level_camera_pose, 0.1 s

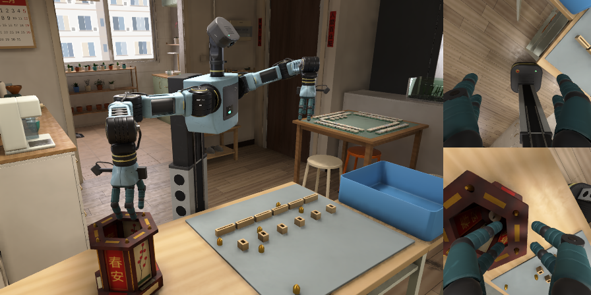R -250 429 775, 0 100 -1, 9 1 100, 41, tips 19 -29 130, 19 29 131, -19 29 131, -19 -29 131. L 378 328 1441, 0 100 0, -37 0 -93, 112, tips 19 66 131, 19 -66 131, -19 -66 131, -19 66 131. Base. Camera 620, 0 32 95, 100 1 0
R438607444500600499509501600041t500500500i500500500m500500500r500500500 L595582610500600500463500407112t500500500i500500500m500500500r500500500 B500500500

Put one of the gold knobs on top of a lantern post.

R447600447505600499515500599035t500504500i500496500m500496500r500504500
